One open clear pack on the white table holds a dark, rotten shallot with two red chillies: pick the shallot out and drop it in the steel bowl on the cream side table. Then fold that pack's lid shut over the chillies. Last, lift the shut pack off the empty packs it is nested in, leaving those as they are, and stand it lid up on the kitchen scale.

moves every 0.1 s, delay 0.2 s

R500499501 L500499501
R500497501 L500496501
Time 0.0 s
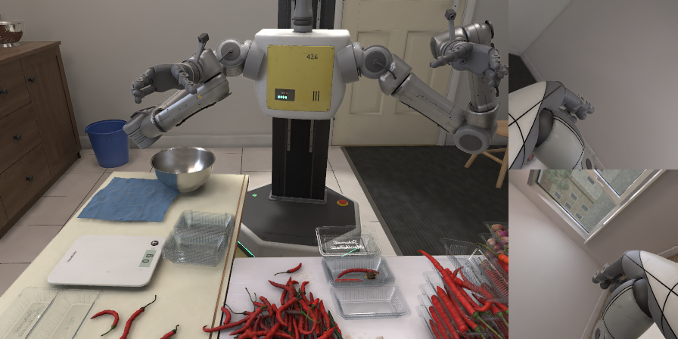C526 R451555472520512403402497480103t509490633i525612635m507613635r489613631e410609554 L615542467432510428427496568104t509510633i525388635m506387635r489387631e673609540

R500491501e500492500 L500490501e500492500
R499483501e500483501 L499483501e499484500
R499475502e500478499 L499476502e500477499
R499473501e501477496 L500473502e501474497
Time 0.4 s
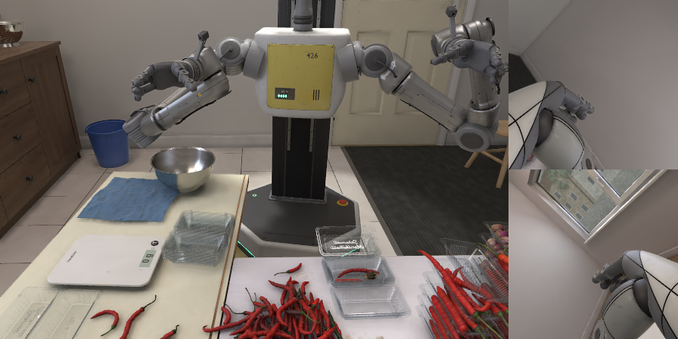C526 R451551472520512403402497480103t509490633i525612635m507613635r489613631e410605554 L615539467432510428427496568104t509510633i525388635m506387635r489387631e674605540

R500475501e501477497 L500474501e501475497
R500478501e500479500 L500477501e500478499
R500479501e500480501 L499479501e499480500
R500479501e500479501 L499478501e499480500
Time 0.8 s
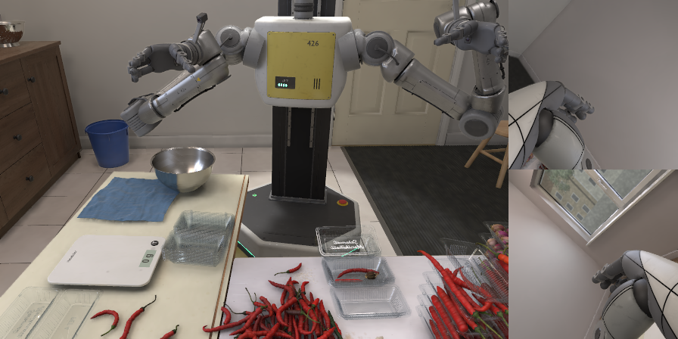C526 R451540472520513403402497479103t509490633i525612635m507613635r489613631e410596553 L615528467432510428427496568104t509510633i525388635m506387635r489387631e674595539

R500480501e500480502 L500480501e499482501
R499485501e499483505 L500485501e497487504
R499493501 Le498494503
hold
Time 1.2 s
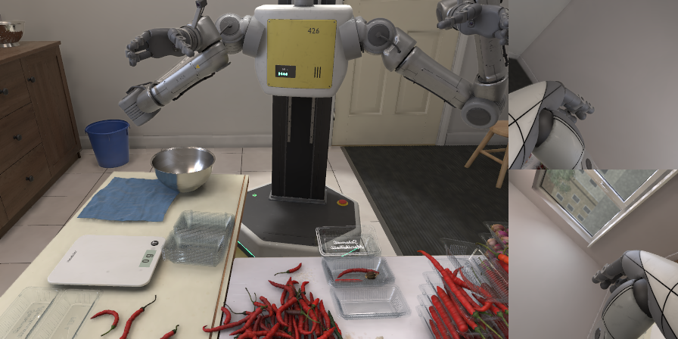C526 R451533472520512403402497479103t509490633i525612635m507613635r489613631e410589553 L615521467432510428427496568104t509510633i525388635m506387635r489387631e674588539

hold
L500498501
hold
hold
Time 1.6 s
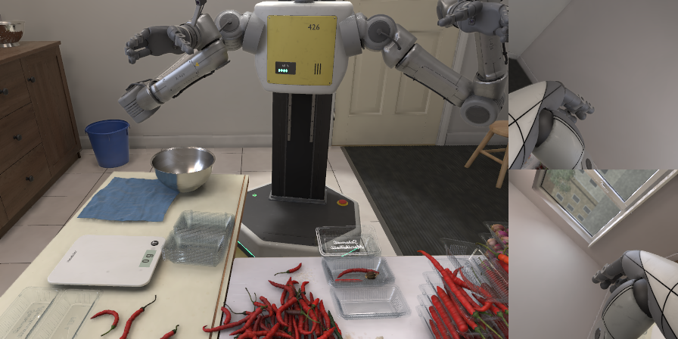C526 R451532472520513403402497480103t509490633i525612635m507613635r489613631e410587554 L615520467432510428427496568104t509510633i525388635m506387635r489387631e674587540

Ri499500500m500493500r500499500
Ri496500500m499472494r499479500
Ri493500500m499447474r499445485
Ri493500499m500447452r500438458
Rm501469459r501460444
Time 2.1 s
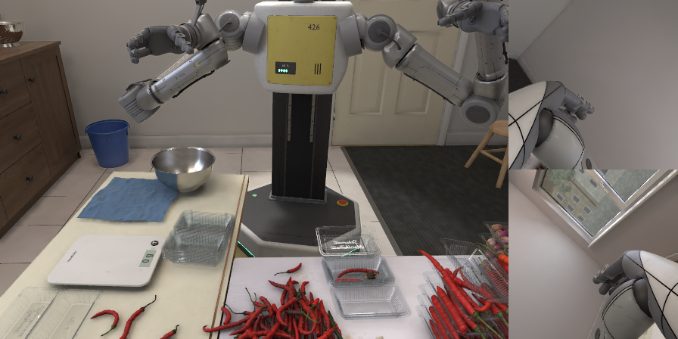C526 R451532472520513403402497480089t509490633i521612635m506578626r488584629e410587554 L615520467432510428427496568104t509510633i525388635m506387635r489387631e674587540

Ri498502499r502487459
Rm501498492
Rm500499494
R500500501t501504501i499500500m500500496r500500499
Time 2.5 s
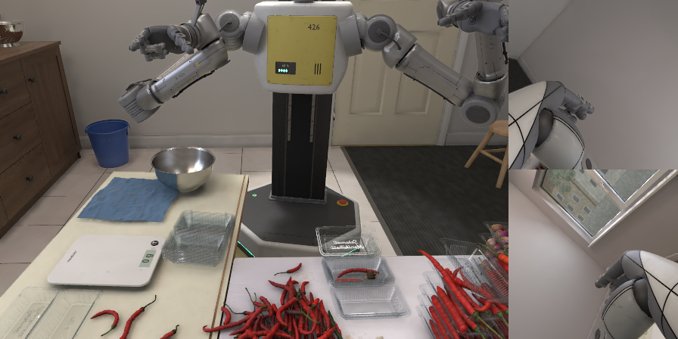C526 R451532472520513403402497480072t509490633i516608635m507547585r489543574e410587554 L615520467432510428427496568104t509510633i525388635m506387635r489387631e674587540

R503502497502499502500t501507501i500496500
R507506492504497505500t501509500i500493500
R513510486507494508500t501510500i500491500
R517514482509492510500t502510500i500491500
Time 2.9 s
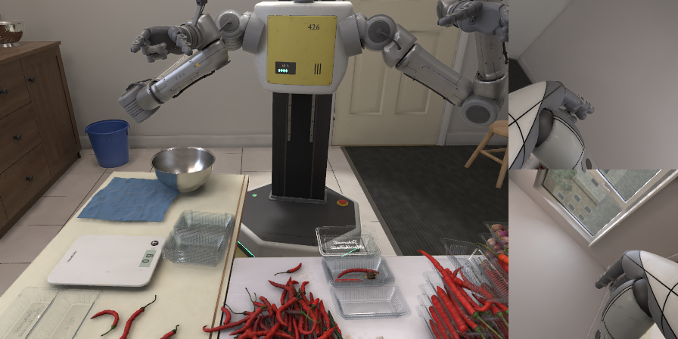C526 R452533471521515403402495478064t510496634i516605636m507547581r489543572e410587554 L615520467432510428427496568104t509510633i525388635m506387635r489387631e674587540

R519516480510492512500t501510500i500490500e497487492
R519517479511492512500t501510500i500490500e497485490
R520517479511491512500t502510500i500490500e499486489
R521517480511490512500t502510500i500490500
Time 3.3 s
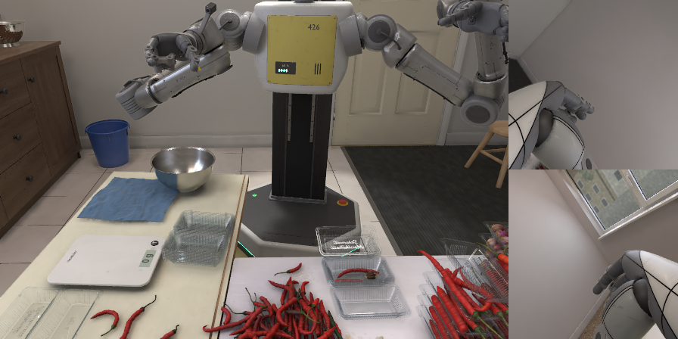C526 R459540463527531409407484467045t512509634i516593636m507547581r489543572e409583551 L615520467432510428427496568104t509510633i525388635m506387635r489387631e674587540

R521516481510490513500t501510500i500490500
R521516482509490513500t501508500i500489500
R522516483509489512500t501507500
R522516484509489512500t501508500i500494500e503486486
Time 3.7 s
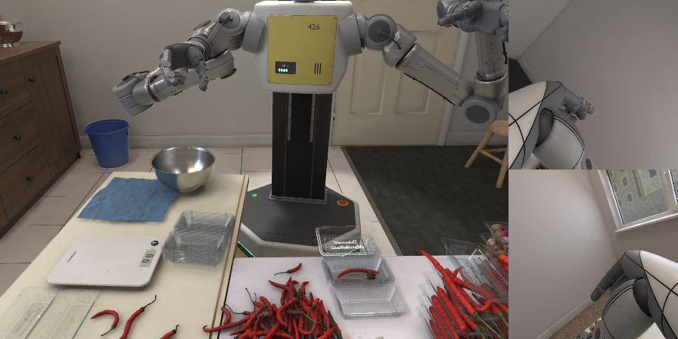C526 R468548454531550419416474452026t514521634i516580636m507547581r489543572e410578546 L615520467432510428427496568104t509510633i525388635m506387635r489387631e674587540

R523516485509489512500t500501500i501494499e503486486
R523516486508489512500t501515496i503480494m500500497r500500498e505487486
R523516487508489512500t500501500i500499500m500500499r500500499
R523516488507488512500t500501500i499501501
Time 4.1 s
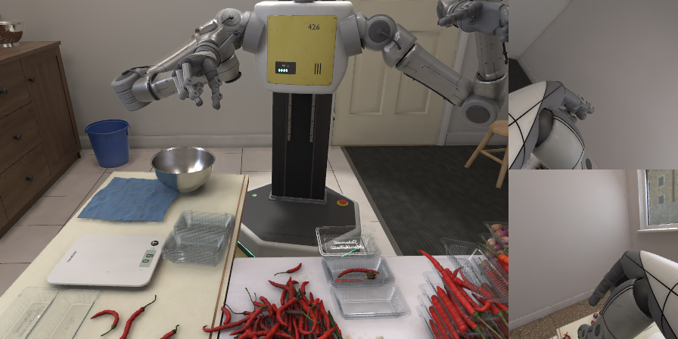C526 R478557447532566432430468436014t515528634i517570635m507547580r489543572e411573540 L615520467432510428427496568104t509510633i525388635m506387635r489387631e674587540

R523515489507487512500t500513497i501490497m500500499r500500499
R523515489506487512500t500499501i499504501m500500501r500500501
R523515490506488512500
R524515491506487512500e509487485
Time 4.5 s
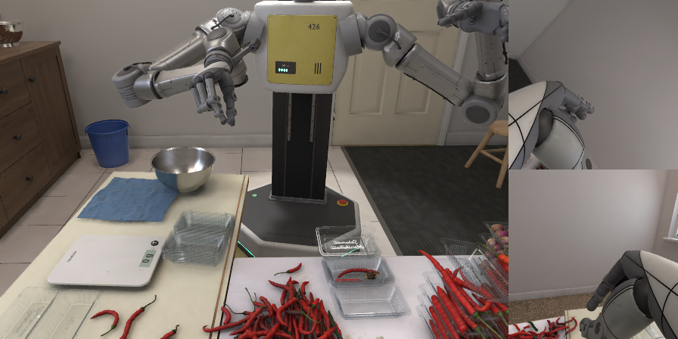C526 R488564442530578445449464422000t517539632i518559633m507547579r489543570e415568534 L615520467432510428427496568104t509510633i525388635m506387635r489387631e673587540

R523514491506487512500e509486485
R523514492505487511500e510488486
R523514493504487511500
R523513494504486511500
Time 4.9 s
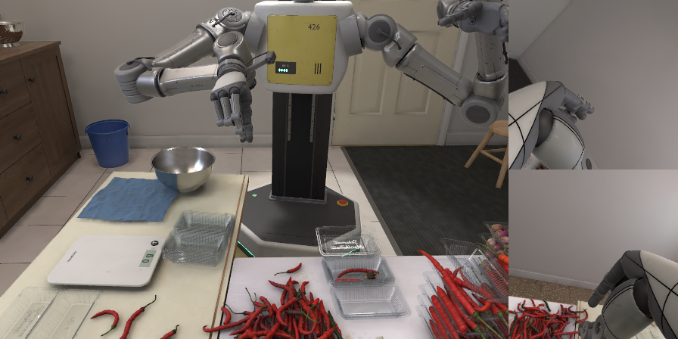C526 R499572438523588459474465410011t515531634i516570636m507547580r489543571e420562526 L615520467432510428427496568104t509510633i525388635m506387635r489387631e674587540

R522513494504486511500
R523513494504486511500
R522513495503486511500
R522512496503486511500
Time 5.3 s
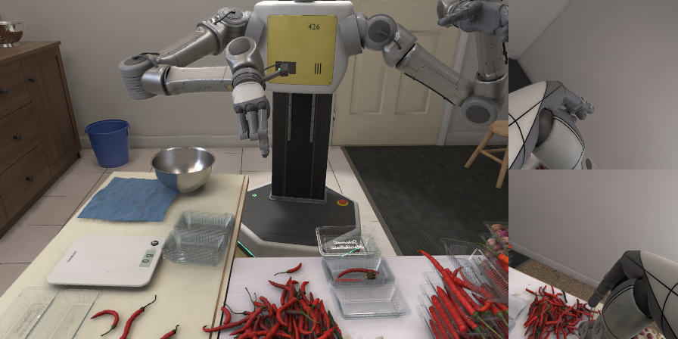C526 R509579435515594468499468405012t515531634i516570636m507547580r489543571e426558520 L615520467432510428427496568104t509510633i525388635m506387635r489387631e674587540

R522512496503486511500
R522511496502485510500e515486487
R521511497501485510500e515488488
R521511498501485510500
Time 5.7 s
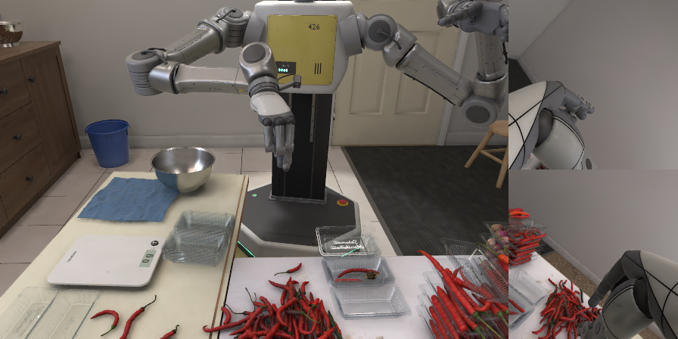C526 R518585433505597475524474406012t515531634i516570636m507547580r489543571e432553514 L615520467432510428427496568104t509510633i525388635m506387635r489387631e674587540

R521511498502485510500
R521510498502485510500
R521510498501485509500
R521510498500485509500
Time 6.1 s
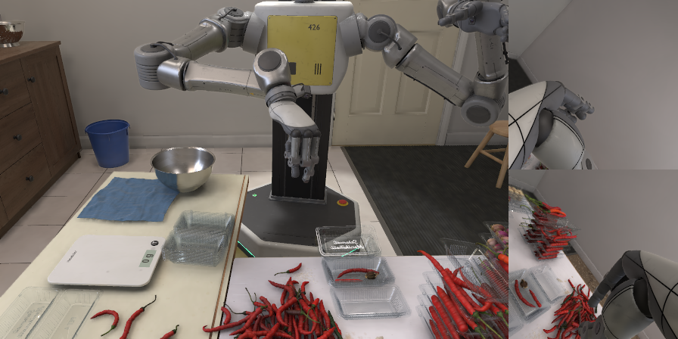C526 R527590431495597477548482414012t515531634i516570636m507547580r489543571e440548509 L615520467432510428427496568104t509510633i525388635m506387635r489387631e674587540

R520510498500485509500
R521509499500484509500
R521510498499484509500e522490491
R521513496499485509500e525491491
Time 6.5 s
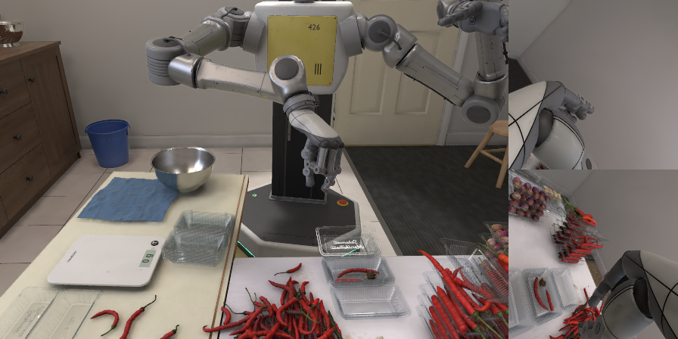C526 R535594430488596476565490425012t515531634i516570636m507547580r489543571e446546506 L615520467432510428427496568104t509510633i525388635m506387635r489387631e674587540

R522521492500487507500
R522529487500489506500
R519535483
R515535481499498501500
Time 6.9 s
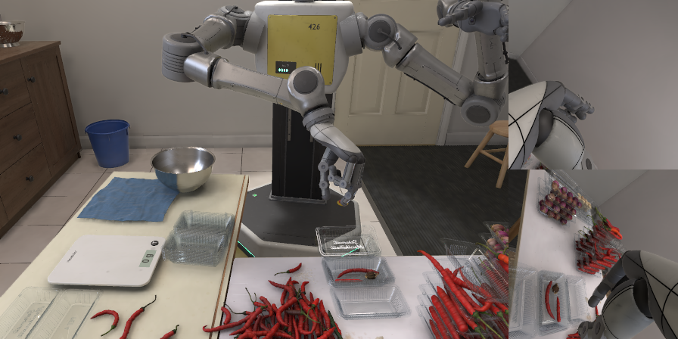C526 R544602427481594473581499441012t515531634i516570636m507547580r489543571e456543502 L615520467432510427427496568104t509510633i525388635m506387635r489387631e674587540

R509527486
R505516491
hold
R500501500
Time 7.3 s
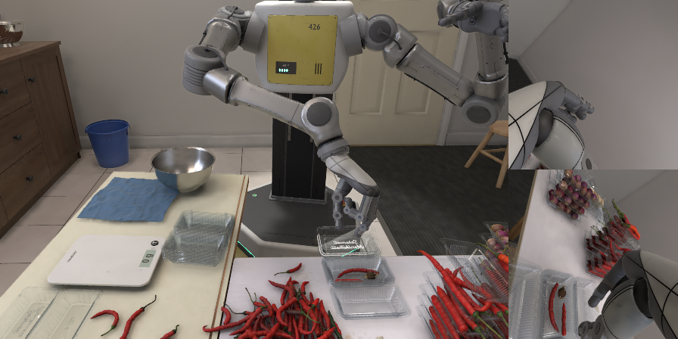C526 R550615420480594472583501444012t515531634i516570636m507547580r489543571e469550501 L615520467432510428427496568104t509510633i525388635m506387635r489387631e674587540

hold
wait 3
R499498502
hold
hold
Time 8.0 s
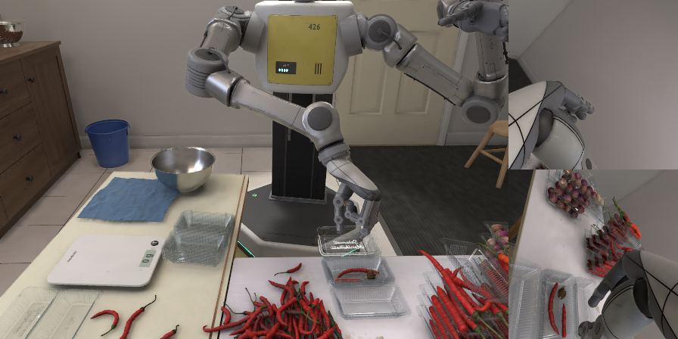C526 R550616419480594472583500444012t515531634i516570636m507547580r489543571e470552501 L615520467432510428427496568104t509510633i525388635m506387635r489387631e674587540

hold
R503504499500499500500
R508510496500497500500
R517520493500495500500
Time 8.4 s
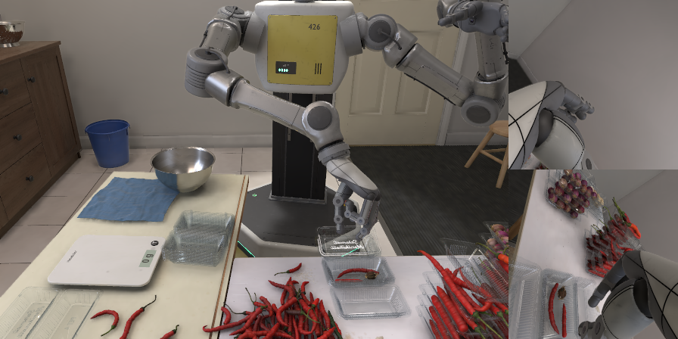C526 R550617419481594471583500444012t515531634i516570636m507547580r489543571e471552501 L615520467432510428427496568104t509510633i525388635m506387635r489387631e674587540

R524527490500494499500
R523529490499494499500
R517526493499495500500
R509523497
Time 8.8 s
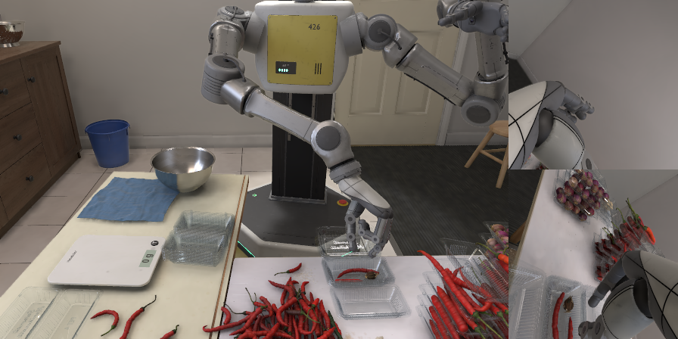C526 R558626415483594471587500450012t515531634i516570636m507547580r489543571e481556501 L615520467432510427427496568104t509510633i525388635m506387635r489387631e674587540

R503520500
R499515501e510509504
R499510501e508505503
R499504501
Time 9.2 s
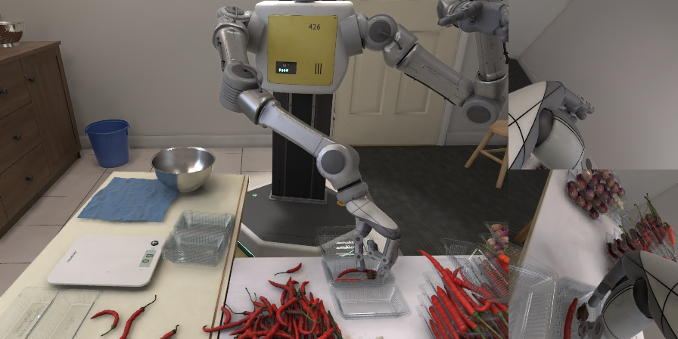C526 R561636413484594470588500453012t515531634i516570636m507547580r489543571e492562503 L615520467432510428427496568104t509510633i525388635m506387635r489387631e674586540

hold
R499499502
Rt500504500i500496500
Rt501506500i501494500
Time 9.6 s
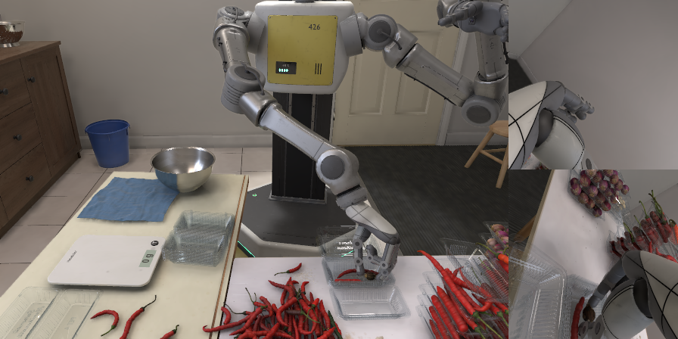C526 R561638413484594470588500453012t515531634i516570636m507547580r489543571e493563504 L615520467432510428427496568104t509510633i525388635m506387635r489387631e674586540

Ri501494500
Rt500501499i500497499
Rt501505498i501494498m500500499r500500499
Rt501508497i501492497m500500496r500500497
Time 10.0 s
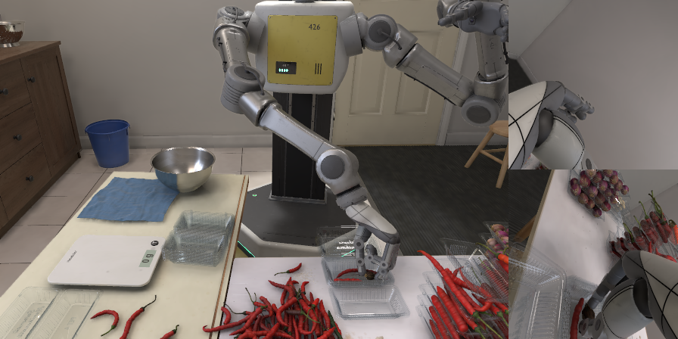C526 R561638413484594470588500453007t516534635i517567636m507547580r489543571e493563504 L615520467432510428427496568104t509510633i525388635m506387635r489387631e674587540

Rt501509498i501493498
Rt501508498m500500497r500500497
Rt501507499i501495499m500500497r500500497
Rt500505499i500497499m500500497r500500497
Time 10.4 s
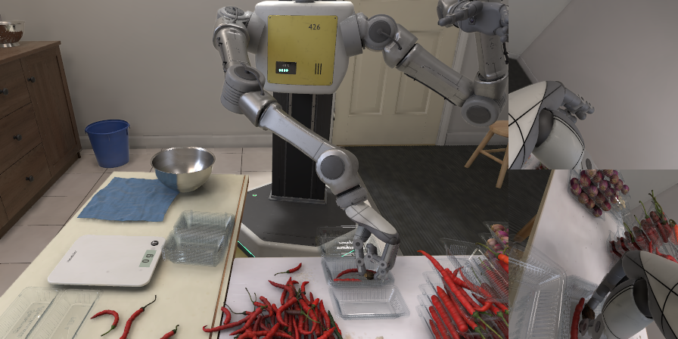C526 R561638413484594470588500453006t516534634i517565635m507547576r489543568e493563504 L615520467432510428427496568104t509510633i525388635m506387635r489387631e674587540

Rm500500497r500501498
R500496502
R500490502
R497481503500500499500
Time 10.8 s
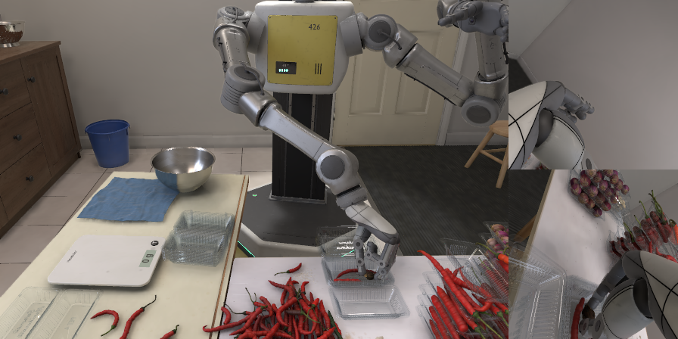C526 R561638413484594470588500453006t516534634i517566635m507548573r489544565e493563504 L615520467432510428427496568104t509510633i525388635m506387635r489387631e674587540

R493473506501500499500
R485472514502500499500
R474474524504500498500
R465477531506500496500e441483500
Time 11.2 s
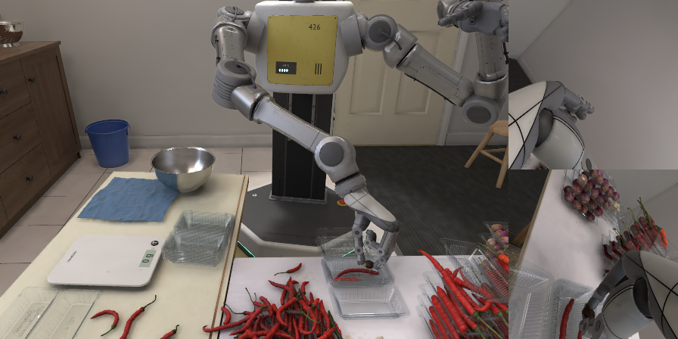C526 R559629416484594471588500453006t516534634i517566635m507548573r489544565e483558501 L615520467432510428427496568104t509510633i525388635m506387635r489387631e674587540

R462478533507500496500i501495499
R462478534507501497500t501506499i501494499
R462478535508501497500t501507498m500500499r500501499
R462479535508500496500t501508498i501493498m500500498r500501498
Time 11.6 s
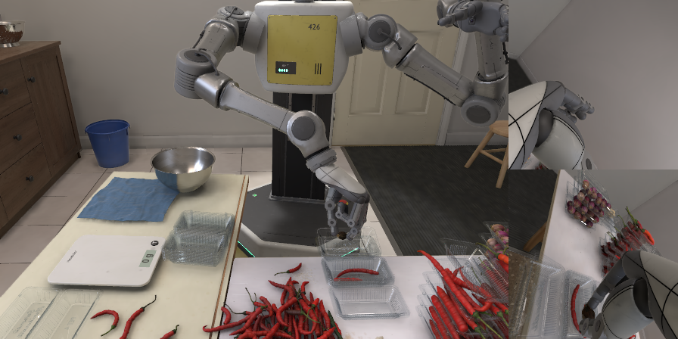C526 R546620427489597477588499452006t516534634i517566635m507548573r489544565e464553502 L615520467432510428427496568104t509510633i525388635m506387635r489387631e674587540

R462479534508500496500t501508498i501492498e455481515
R461480534507500497500t501508498m500500498r500500498e456480518
R461481535507500497500t501508498e458479520
R460485536508500497500
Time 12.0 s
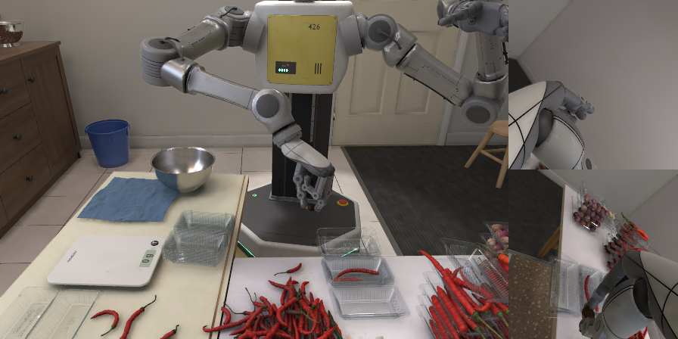C526 R528610444494599487588499452005t516535634i517566636m507548571r489545563e437544510 L615520467432510428427496568104t509510633i525388635m506387635r489387631e673587540

R460487536508500497500
R459490536508500496500
R459493536508501496500
R459496537507501497500
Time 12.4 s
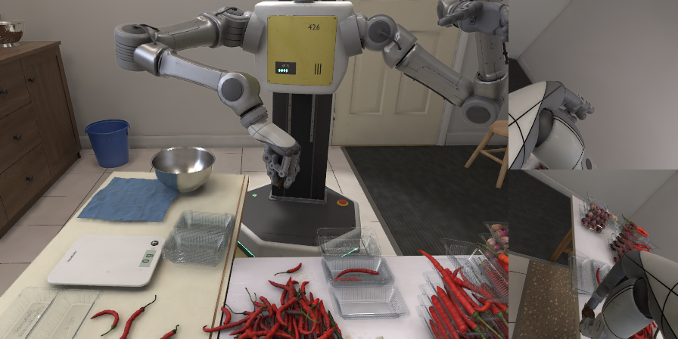C526 R512605459499600496587499451005t516535634i517566636m507548570r489545562e419538522 L615520467432510428427496568104t509510633i525388635m506387635r489387631e674587540

R459499537507500497500
R459501537507500497500
R459503537508500496500e473487537
R459504537507500496500
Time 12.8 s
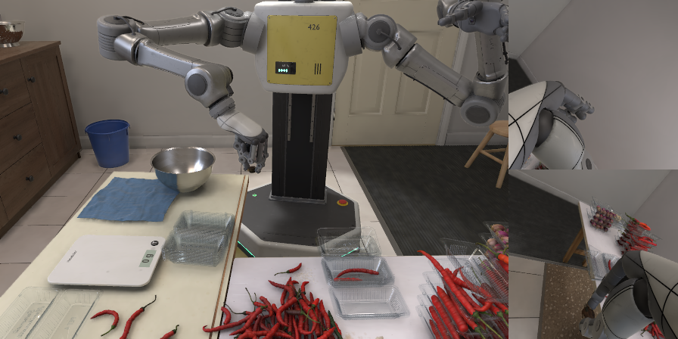C526 R497604473504600504587499451005t516535634i517566636m507548570r489545562e407535534 L615520467432510428427496568104t509510633i525388635m506387635r489387631e674587540

R459503537507500497500
R459504537507500497500
R459503536507500497500
R459504537507500497500
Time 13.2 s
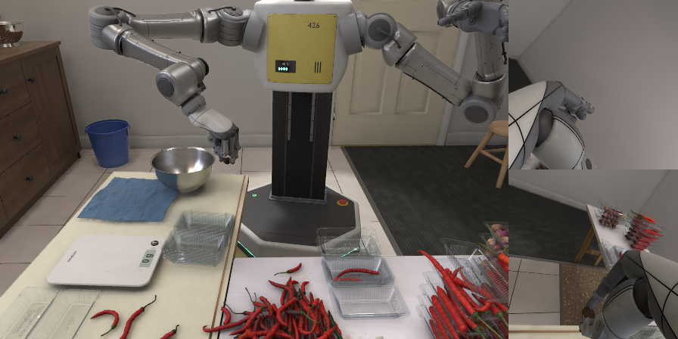C526 R478605491509599514587499450005t516535634i517566636m507548570r489545562e394529555 L615520467432510428427496568104t509510633i525388635m506387635r489387631e673587541

R459503537507500497500
R459505536507500497500
R461508534507501497500
R466514530507501497500
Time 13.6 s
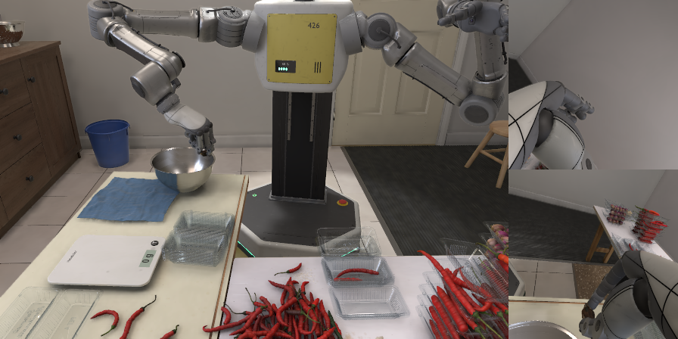C526 R461607506514596522586499450005t516535634i517566636m507548570r489545562e388526573 L615520467432510428427496568104t509510633i525388635m506387635r489387631e673587541

R473521524505500497500
R480527517504500498500
R485531513504500499500t501507498i501494498
R489528510503500499500t501505499i500495499m500500501r500500501e500511496
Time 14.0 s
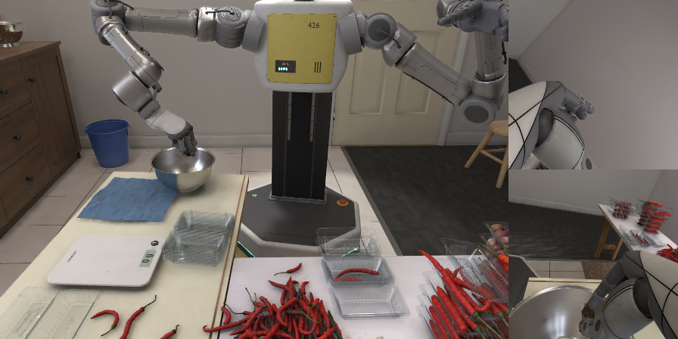C526 R450615517518594529586499449005t516535634i517566636m507548570r489545562e387527582 L615520467432510428427496568104t509510633i525388635m506387635r489387631e673587541

R492520508m500500502r500500502e500508497
R496511505e500505498
Ri501495498m500500502r500500502
R500501501
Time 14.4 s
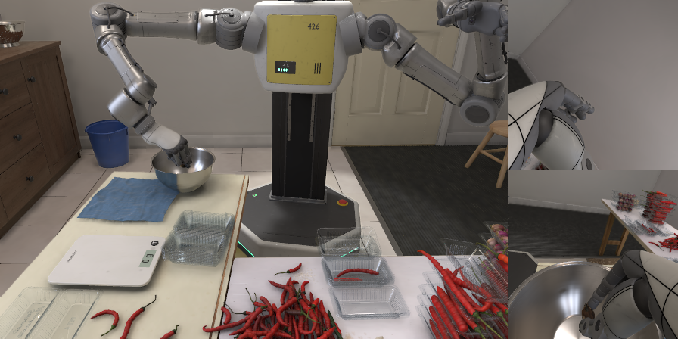C526 R446624520519593532586499449006t516535634i517566636m507548571r489545563e386530581 L615520467432510428427496568104t509510633i525388635m506387635r489387631e673587540

hold
L500499501
hold
hold
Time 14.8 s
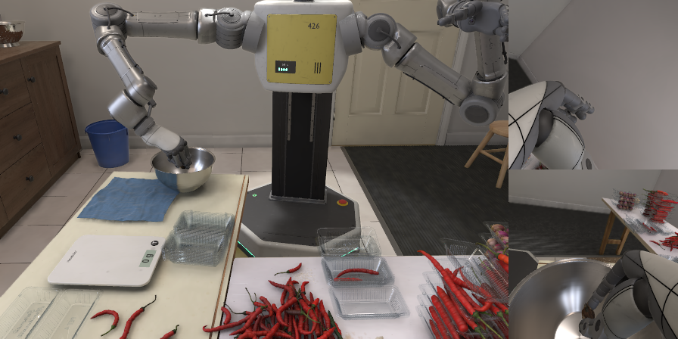C526 R446625520519593532586500449006t516535634i517566635m507548573r489545565e386530581 L615520467432510428427496568104t509510633i525388635m506387635r489387631e673587541

R501499500
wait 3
Rt501503499i500498499
Rt500501500i500499500
Rt500499500i500501500
Rt500499500
Rt500499500i500501500
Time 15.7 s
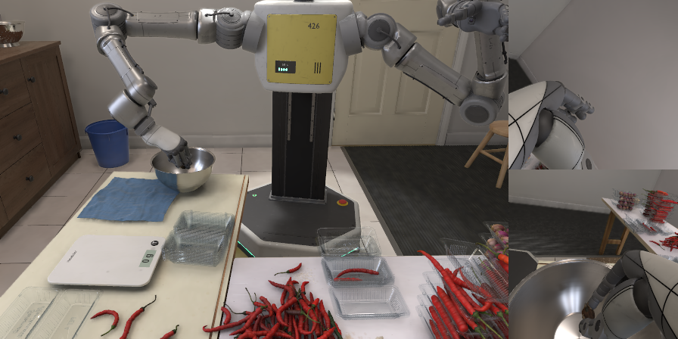C526 R446625520519593532586500449007t516534635i517567636m507548573r489545565e386530581 L615520467432510428427496568104t509510633i525388635m506387635r489387631e673587541

Rt500499500i500501500
Rt499496500i499505500
Rt499495500i499506500m500500502r500499503
Rm499501503r500499505
